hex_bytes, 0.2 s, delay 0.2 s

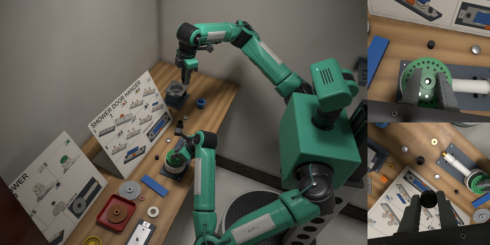R 46 758 969, -1 100 0, 41 0 -91, 25. L 16 992 756, -52 80 30, 48 -1 88, 22. Camera 1100, 4 72 69, 100 -5 0

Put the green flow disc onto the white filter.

800800800800800800FFF77B8018B3800800800FFB
